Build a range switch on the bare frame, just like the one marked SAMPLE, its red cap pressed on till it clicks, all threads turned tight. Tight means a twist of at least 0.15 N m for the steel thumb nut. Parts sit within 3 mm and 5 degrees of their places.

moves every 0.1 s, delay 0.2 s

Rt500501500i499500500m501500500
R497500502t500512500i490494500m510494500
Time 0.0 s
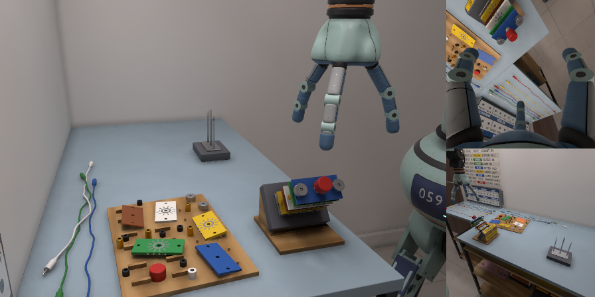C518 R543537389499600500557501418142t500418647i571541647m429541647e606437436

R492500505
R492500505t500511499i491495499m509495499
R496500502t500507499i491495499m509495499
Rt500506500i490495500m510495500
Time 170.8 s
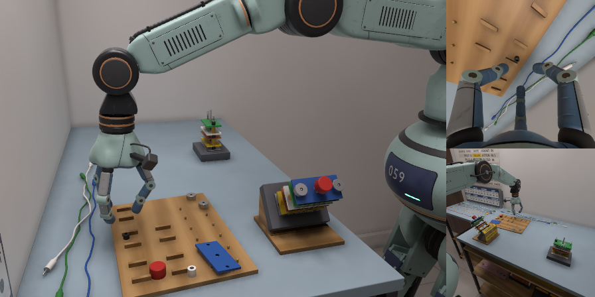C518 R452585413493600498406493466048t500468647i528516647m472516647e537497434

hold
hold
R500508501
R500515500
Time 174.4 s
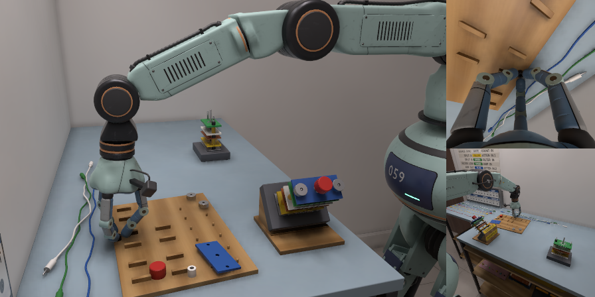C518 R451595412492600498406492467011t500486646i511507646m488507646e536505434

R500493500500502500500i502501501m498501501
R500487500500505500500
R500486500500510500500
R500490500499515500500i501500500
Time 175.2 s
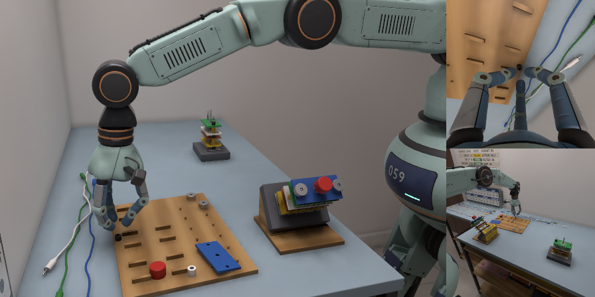C518 R451588411492600498401492488018t500483646i515508646m486508646e536501434

R500500500
hold
R500501500
R500507499
R500515499
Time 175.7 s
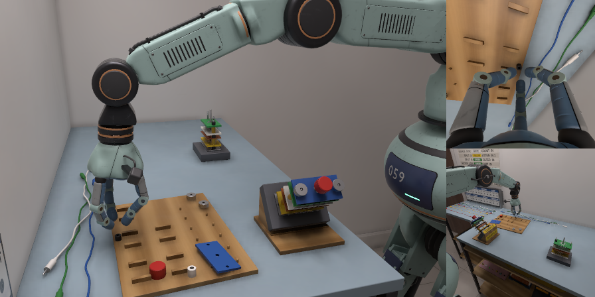C518 R451588412492600498401492492018t500483646i515508646m486508646e536500434

R500518499
R500516499
R500510499
hold
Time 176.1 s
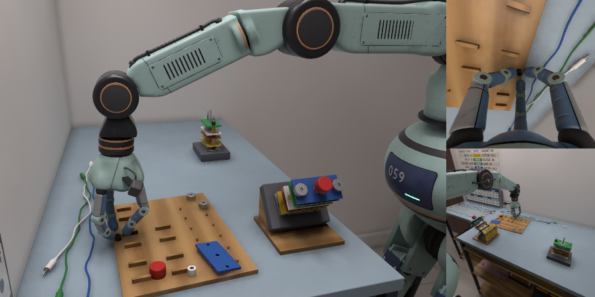C518 R451594411492600498401492492018t500483646i515508646m486508646e536504434

hold
Rt500504500i496498500m504498500
hold
Rt500504500i496498500m504497500
Rt500504500i496498500m504497500
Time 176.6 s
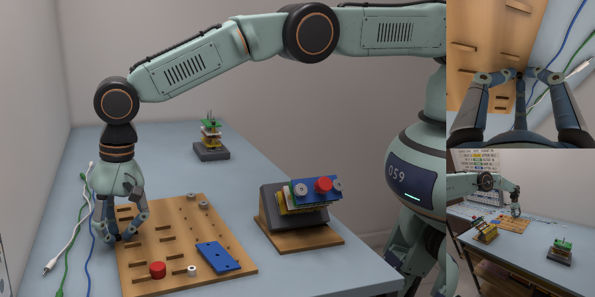C518 R451595411492600498401492492017t500484646i514508646m486508647e536507434

Rt500504500i496498500m504497500
Rt500501500i498499499m502499499
Rt500502498i496498497m504498497
hold
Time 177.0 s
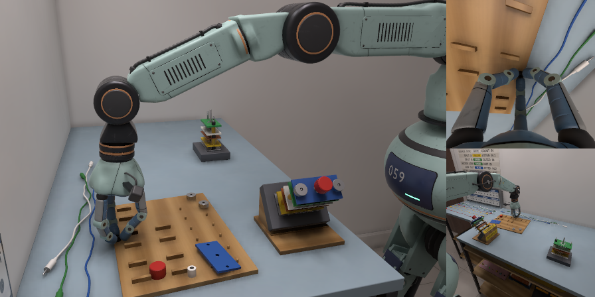C518 R451595411492600498401492492009t500488647i511506647m489506648e536507434

Ri497498498
Rt500502499
hold
R500499500
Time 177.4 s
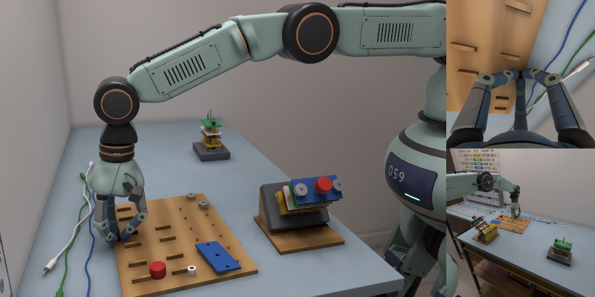C518 R451595411492600498401492492008t500487646i510506646m490506646e536507434

R500496500
R500491501
R501484502500499500500
R502479506500498500500
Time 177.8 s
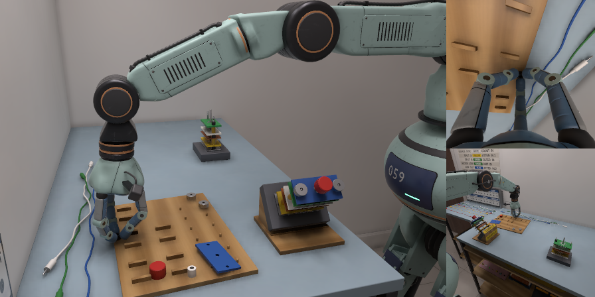C518 R451594411492600498401492492008t500487646i511506646m490506646e536506434

R506481522501494499500
R510484539501489499500
R514486551500486499500
R516486556500484499500
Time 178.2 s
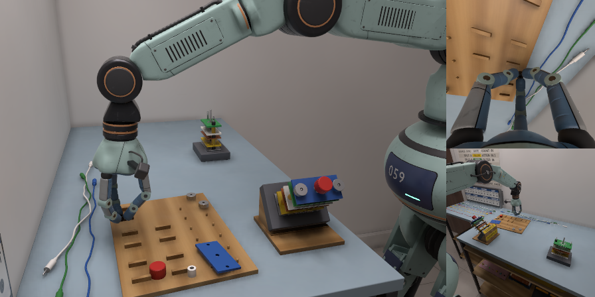C518 R453586418493600498401492486008t500487646i511506646m490506646e537495436

R516486558501484499500
R516486558501484499500
R516486557501484499500
R515486558501484499500
